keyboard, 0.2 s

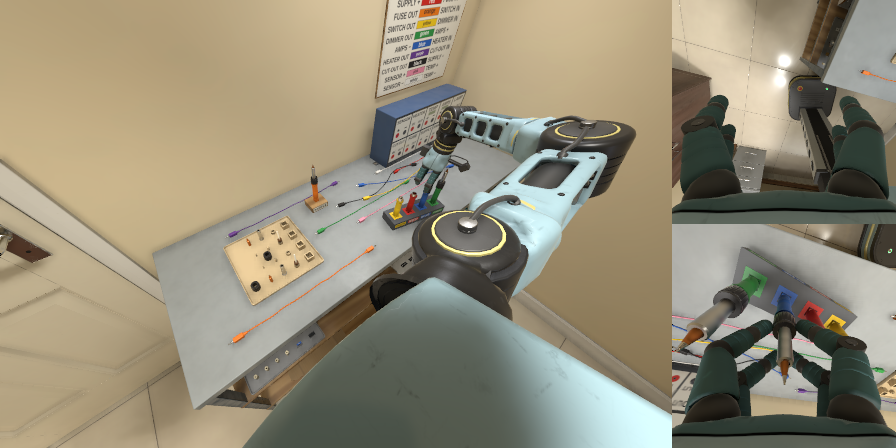R 296 485 592, -8 99 6, -61 0 -79, 23, tips 19 -19 131, 19 20 131, -19 8 127, -19 -9 127. L -433 292 -79, 0 100 0, 62 0 78, 112, tips 19 66 131, 19 -66 131, -19 -66 131, -19 66 131. Base. Head -52 50. Camera 619, 0 76 65, 100 0 0

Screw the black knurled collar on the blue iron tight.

R> a2 s3 q11 z8 thumb 0 -2 0 index 0 2 0 middle 0 7 2 ring 0 -7 2
